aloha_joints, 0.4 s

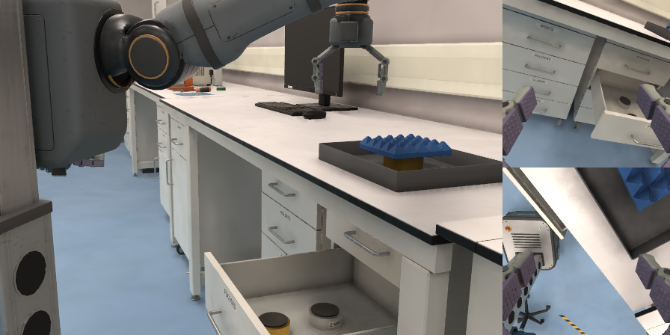R joints 8 113 103 114 -93 12, 406 -449 1061, 0 0 -100, 0 -100 0, 106. L joints 20 29 64 114 -70 107, 621 248 848, 53 -85 -7, -79 -52 33, 106. Torso joints 622. Camera -661 -576 1145, 93 29 -21, 29 -96 0
[0.354, 0.502, 1.110, 1.985, -1.226, 1.875, 1.00, 0.142, 1.969, 1.805, 1.990, -1.618, 0.215, 1.00, 0.622]

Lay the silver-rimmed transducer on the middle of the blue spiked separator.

[0.358, 0.501, 1.102, 1.985, -1.229, 1.871, 1.00, 0.140, 1.970, 1.806, 1.990, -1.616, 0.216, 1.00, 0.579]
